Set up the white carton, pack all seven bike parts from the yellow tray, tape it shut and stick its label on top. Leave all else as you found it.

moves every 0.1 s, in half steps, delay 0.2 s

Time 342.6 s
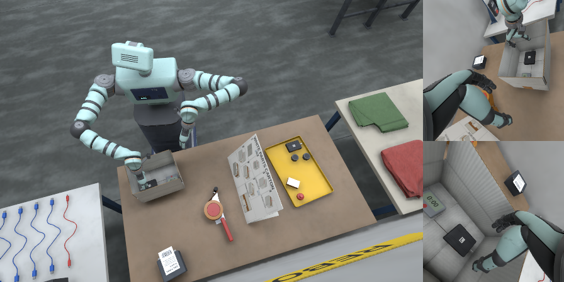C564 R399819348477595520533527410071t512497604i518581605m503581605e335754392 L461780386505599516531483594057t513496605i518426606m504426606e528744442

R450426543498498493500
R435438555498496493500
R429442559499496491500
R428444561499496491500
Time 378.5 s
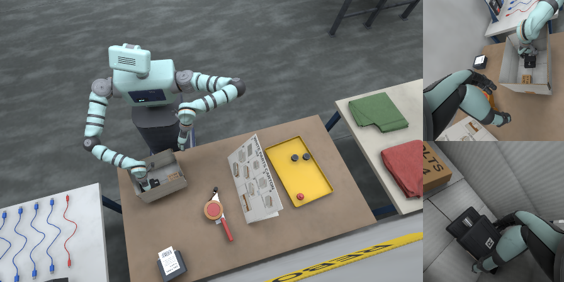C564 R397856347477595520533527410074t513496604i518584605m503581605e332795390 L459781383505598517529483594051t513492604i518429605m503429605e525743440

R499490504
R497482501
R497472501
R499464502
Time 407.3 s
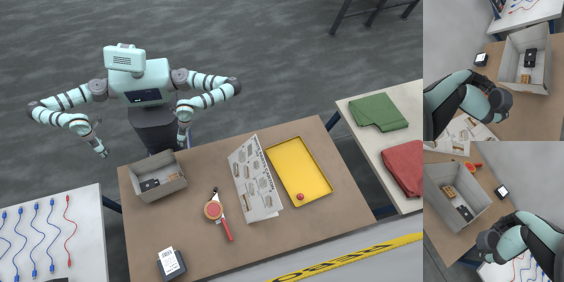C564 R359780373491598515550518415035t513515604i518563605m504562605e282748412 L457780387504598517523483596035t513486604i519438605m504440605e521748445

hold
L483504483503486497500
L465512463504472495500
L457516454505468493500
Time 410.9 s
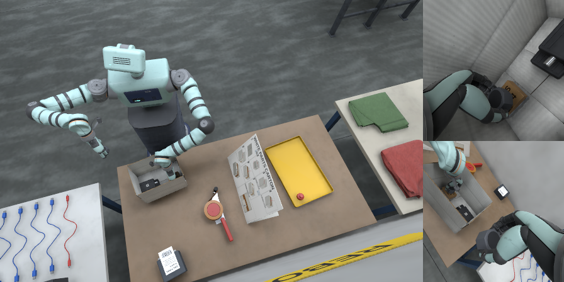C564 R358780373491598515550518415035t513515604i518563605m504562605e282748412 L435849361501595530460473588035t513486604i518437605m504440605e487777406

Lt500501500i500498500m500498500
Lt500501500i500498500m500497500
Lt500502500i500498500m500497500
Lt500506500i500493500m500492500
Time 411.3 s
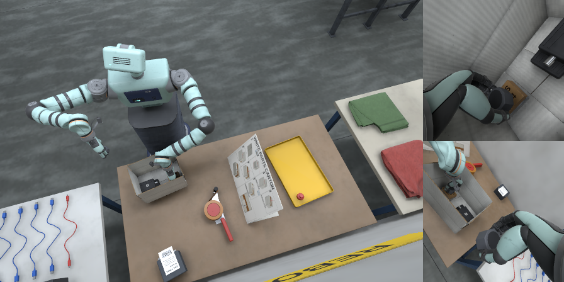C564 R358780373491598515550518415035t513515604i518563605m504562605e282748412 L435849361501595530460473588040t513489605i518435605m504438605e487778406

Lt500504500
Li499497500
Lt500499500
Lt500499500m500499500
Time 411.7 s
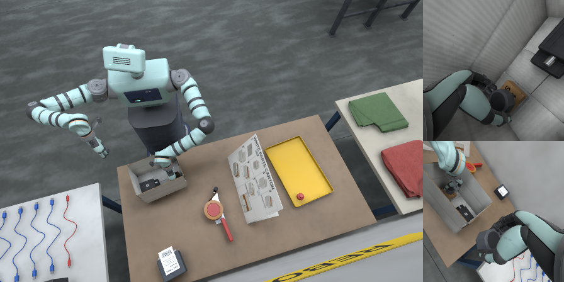C564 R358780373491598515550518415035t513515604i518563605m504562605e282748412 L435849361501595530461473588051t513493605i518429605m503430605e487778406

hold
L501490503
L501482503
L501472503
L501464503
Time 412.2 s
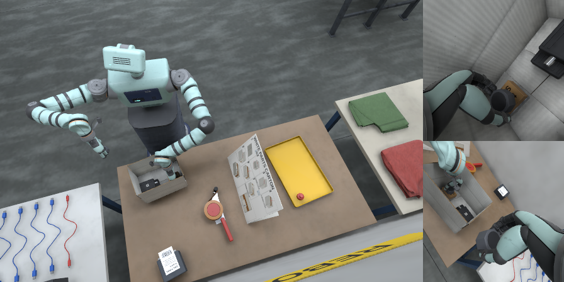C564 R358780373491598515550518415035t513515604i518563605m504562605e282748412 L435848361501595530461473588050t513492605i518429605m503430605e487776406

L502448501
L501428503
R523488496498502493500 L501410503
R560472482492504480500 L501396503
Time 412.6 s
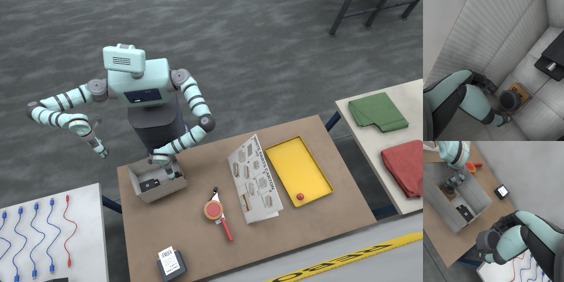C564 R358780373491598515550518415035t513515604i518563605m504562605e282748412 L435836361501595530461473588050t513492605i518430605m503429605e488769406

R578452474489506472500 L501390503
R574432474490508471500 L502388501
R550434476492508480500 L500392506500502500500
R518452475498508499500 L499396519499506502500
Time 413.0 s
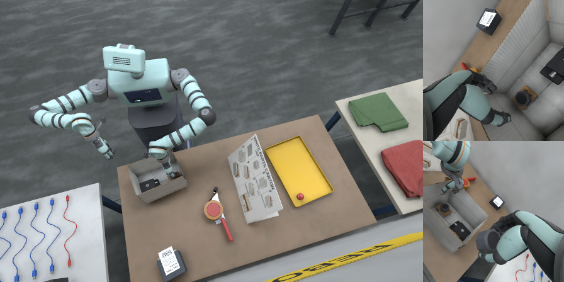C564 R373771367509599510548504412035t513515604i518563605m504562605e289747405 L435813361501595530461473588050t513492605i518430605m503429605e489754408

R516490470504506518500 L499410538495514502500
R544536461509502529500 L497430559490526505500
R567566457509500529500 L509444561488532508500e554492539
R575574458507498526500 L526452546490534509500
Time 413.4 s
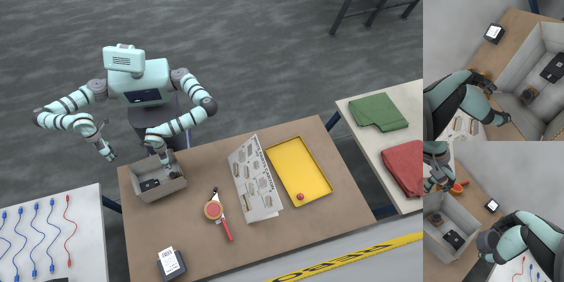C564 R379769360500599512544511411035t513515604i518563605m504562605e301744397 L434794369502597525472477593050t513492605i518430605m503429605e494743415

R575574459505498525500 L546458526491536507500
R572576463505500525500 L570460502491536507500
R557584472504500518500 L587464496493534506500
R533596485501500509500 L593474502497534503500
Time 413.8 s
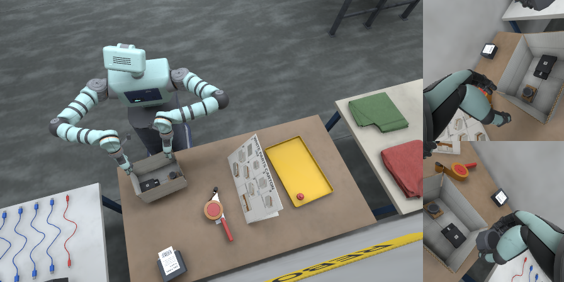C564 R395786350480596519541525412035t513515604i518563605m504562605e323748387 L444784374502599516499484599050t513492605i518430605m503429605e508746426

R512578496 L567482531499530502500
R499536502 L524490573504522500500
L497494576507514498500
L491496541
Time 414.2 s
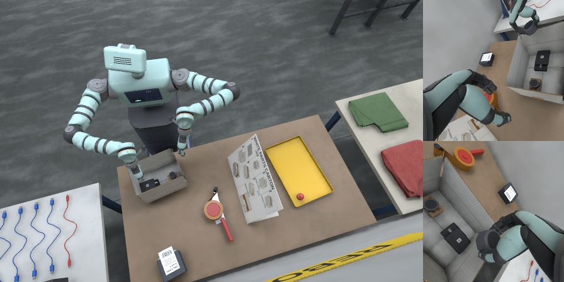C564 R400802348476595519539528412035t513515604i518563605m504562605e329756384 L459781381503599515521485596050t513492605i518430605m503429605e520748442

hold
R501500498
hold
L499496502
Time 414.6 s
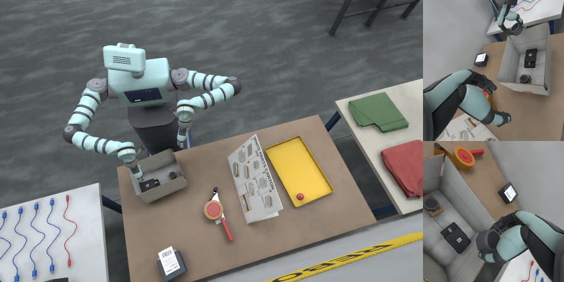C564 R399802348476595519540527412035t513515604i518563605m504562605e329756384 L458780386504598517524483596050t513492605i518430605m503429605e521748445

hold
R496494505
hold
hold
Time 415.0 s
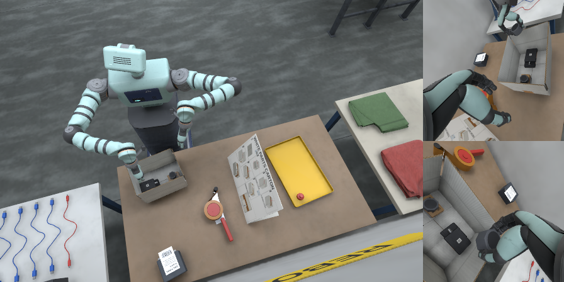C564 R400802348476595519540527412035t513515604i518563605m504562605e329756384 L458780386504598517524482596050t513492605i518430605m503429605e521748445

hold
R499540504
R499582504
R497598503
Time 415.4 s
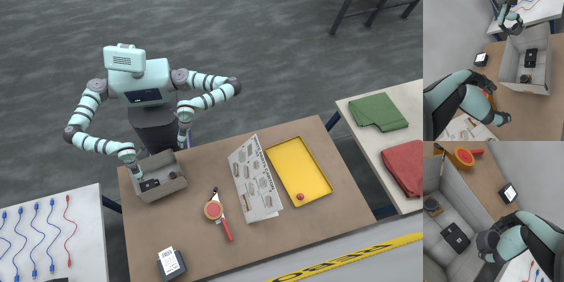C564 R400806348476595519539527412035t513515604i518563605m504562605e329758384 L458780386504598517524482596050t513492605i518430605m503429605e521748445

R497598503
R497596503
R499594504
R499588504
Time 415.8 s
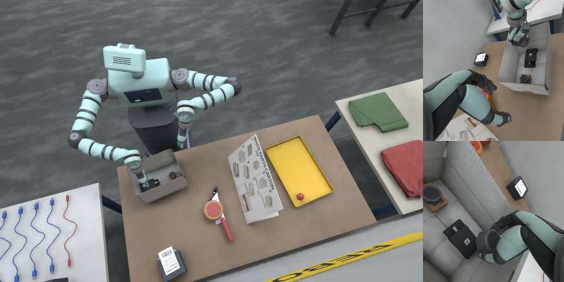C564 R399828348476595519539528412035t513515604i518563605m504562605e329771383 L458780386504598517524482596050t513492605i518430605m503429605e521748445

R499578504
R499560502500500500500
R497542501
R497520503
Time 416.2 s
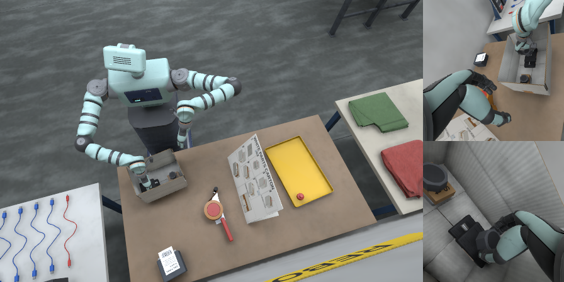C564 R400846348476595520539528412035t513515604i518563605m504562605e331782384 L458780386504598517524482596050t513492605i518430605m503429605e521748445

hold
R499496502
hold
Rt500517496i500490498m500494498
Rt500506499i500496499m500498499
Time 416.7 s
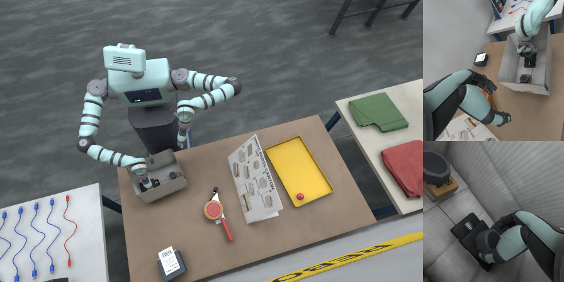C564 R399849349476595519539528412035t513515604i518563605m504562605e331784384 L458780386504598517524482596050t513492605i518430605m503429605e521748445

R497498501t500499500i500501500m500501500
Ri500501500m500501500
Rt501499500i500502500m500502500
Rt500499500i500502500m500502500
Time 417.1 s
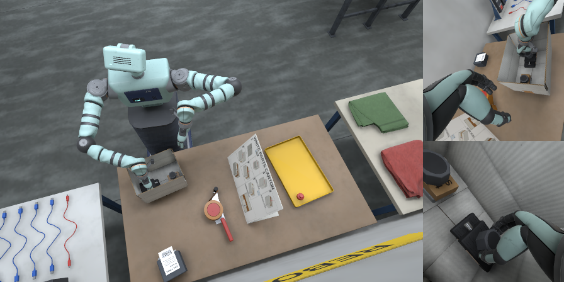C564 R399849348476595519539528412039t512513604i518565605m504563605e331784384 L458780386504598517524482596050t513492605i518430605m503429605e521748445

Rt500495500i499505500m500506500
Rt500494500i499506500m500506500
Rt500496500i499504500
Ri500501500
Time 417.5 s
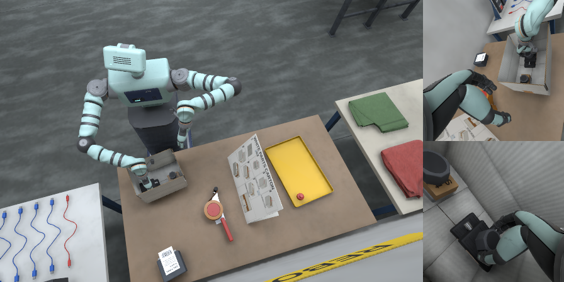C564 R399849348476595519539528412046t513510604i518569605m503568605e331784384 L458780386504598517524482596050t513492605i518430605m503429605e521748445

hold
R499496502
R499494502t500501500
R499486504
R499478504
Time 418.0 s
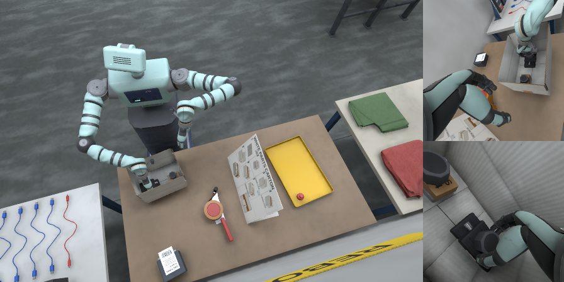C564 R399849348476595519539528412052t513507604i518571605m503571605e331784384 L458780386504598517524482596050t513492605i518430605m503429605e521748445

R497470501
R497460501
R497440501
R499420502
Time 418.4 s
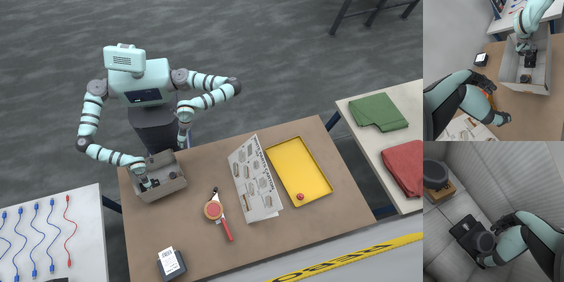C564 R399843348476595519540528412051t513508604i518571605m503571605e330780383 L458780386504598517524482596050t513492605i518430605m503429605e521748445

R499404502
R497394501
R499390502
R497392503
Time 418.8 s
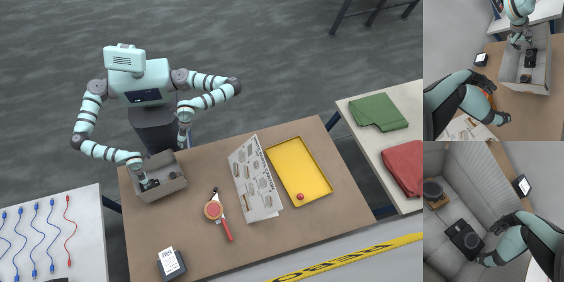C564 R399823348476595519540527412051t513508604i518571605m503571605e329768383 L458780386504598517524482596050t513492605i518430605m503429605e521748445

R488394508
R475402516499498497500
R448424532498498493500
R423446546499496491500
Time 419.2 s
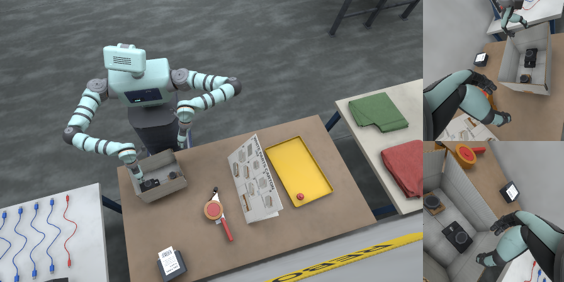C564 R397800350477596518540527412051t513508604i518571605m503571605e326755385 L458780386504598517524482596050t513492605i518430605m503429605e521748445

R410456552499496491500
R410458554499496491500
R411460555502496490500
R413460555502496490500
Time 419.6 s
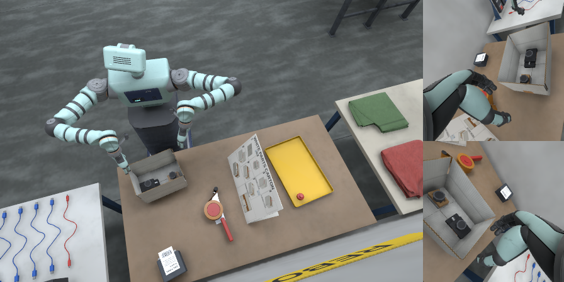C564 R379789360484597516545521413051t513508604i518571605m503571605e304749393 L458780386504598517524482596050t513492605i518430605m503429605e521748445

R411460555499496491500
R417462550501498492500
R450476532501498496500
R483492511
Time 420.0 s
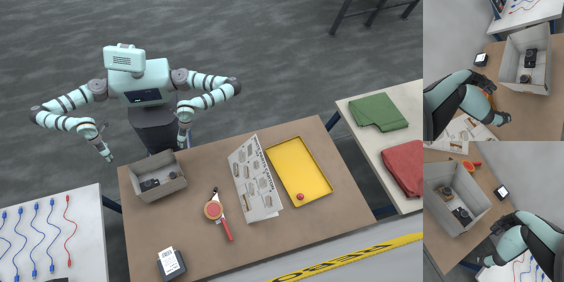C564 R361781372491599514549517414051t513508604i518571605m503571605e284747410 L458780386504598517524482596050t513492605i518430605m503429605e521748445

R500498500502500501500
hold
hold
hold
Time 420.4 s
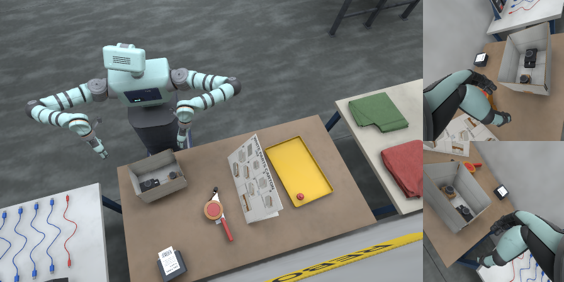C564 R359780373491598515549518415051t513508604i518571605m503571605e282746412 L458780386504598517524482596050t513492605i518430605m503429605e521748444

L498496506
R499498504 L496496505
hold
hold
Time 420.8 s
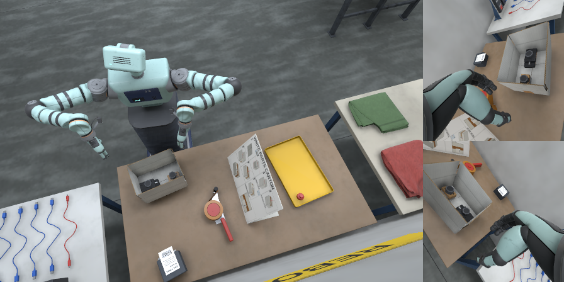C564 R358780373491598515549518415051t513508604i518571605m503571605e282746413 L458780386504598517524482596050t513492605i518430605m503429605e520748444

L501498503
hold
B500502500
B499507499
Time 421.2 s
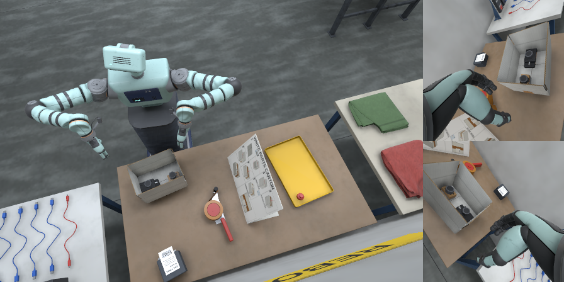C564 R358780373491598515549518415051t513508604i518571605m503571605e282746412 L458780386504598517524482596050t513492605i518430605m503429605e521748445

B499514497
B498522495
B497530493
B497537492
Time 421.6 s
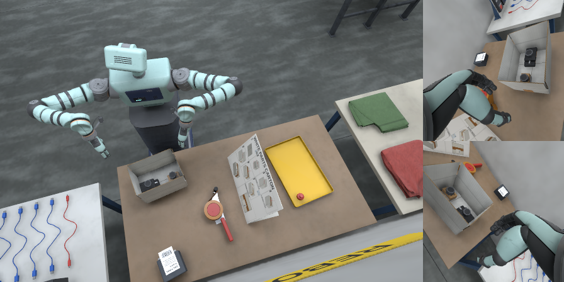C564 R362781374492598515549518414051t513508604i518571605m503571605e288746415 L461780387505598517524482595050t513492605i518430605m503429605e526748445

B497543491
B496548490
B495553489
B495558488
